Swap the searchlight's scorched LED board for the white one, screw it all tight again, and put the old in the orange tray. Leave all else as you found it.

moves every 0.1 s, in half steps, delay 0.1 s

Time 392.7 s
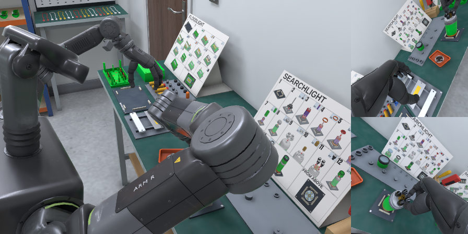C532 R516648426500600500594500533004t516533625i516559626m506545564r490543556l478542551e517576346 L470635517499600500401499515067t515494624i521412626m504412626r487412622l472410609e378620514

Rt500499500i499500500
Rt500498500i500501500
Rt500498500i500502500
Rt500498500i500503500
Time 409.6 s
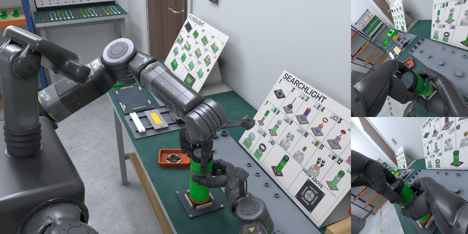C532 R515659430420526554556500583050t516515625i521582625m504580625r488579622l472576609e524648307 L514649431500600500490500401052t515486624i521418625m504420625r487425622l472424609e461589465

R499506498e496516500 L498498501500624500500
R500510500e494520501 L498498501499624498500
R500512500t503549480e494520501 L498498501499624498500
R500514500e496516500 L498498501500622500500
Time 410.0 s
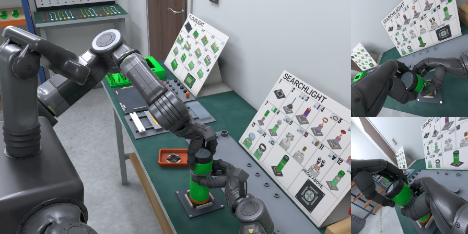C532 R515659430420525554556499583050t517515625i522581625m504580625r488578622l472576609e523650307 L514649431500600500417500444052t515486624i521418625m504419626r487425622l472424609e450591483

L499498498500618500500
L499498498499612498500
L499498498499608498500e461554554
L499498498500600500500
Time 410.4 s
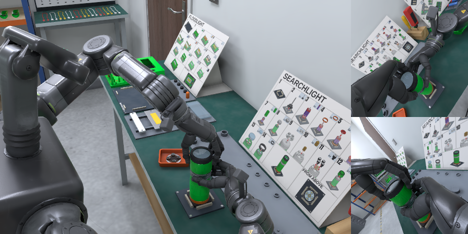C532 R515659430420525554556499583050t517515625i522581625m504579625r488578622l472576609e523652307 L514649431500600500402500519052t514485624i520418625m504419626r487425622l472424609e440601497

L498498497500598500500
L498498497500594500500e513576511
L498498497498596501500e534588494
Rt501550480m500485496 L498498497499600503500
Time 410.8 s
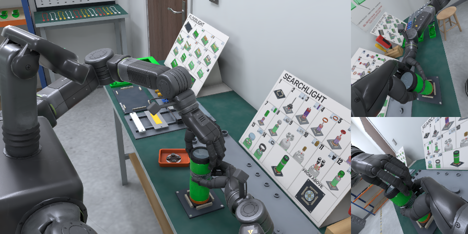C532 R515659430420525554556498583050t517514625i522581625m505579625r488578622l472576609e523652307 L514649431500600500435500576052t514486624i520418625m504419626r487425622l472424609e442615500

L496498498501608502500t504474495i500516498m501510498
L495498496500608500500
L495498496500592500500
L493498497501568502500t502483498i499510499m501506499
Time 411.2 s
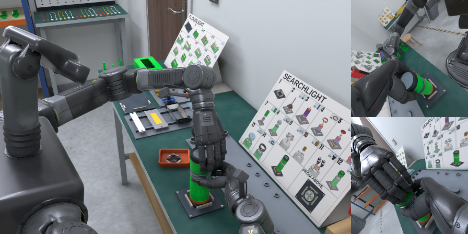C532 R515659430420525554556499583050t517514625i522581625m505579625r488578622l472576609e523652307 L514649431501600499492501600052t514486624i521418625m504419626r487425622l472424609e450622493

L493498497501538502500t500496500i500502500m500501500
Lt499500500i500499500m500499500r500499500l500499500
Rt500550480i498470493 Lt500500499i500498500m500498500r500498500l500498500
Lt500500499i500497500m500497500r500497500l500497500
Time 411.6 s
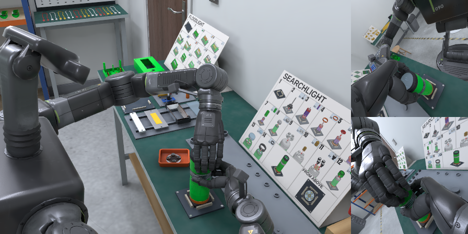C532 R515659430420525555556499583050t517515625i522581625m505579625r488578622l472576609e523652307 L514649431500600499515501599056t513489624i521417625m504419626r487424622l472423609e456623487

Lt501501500i500496500m500497500r500497500l500497500
Lt501504500i500495500m500496500r500492500l501495500
Lt502504501i500498500m500498500r500492500l501494500
Li500501500
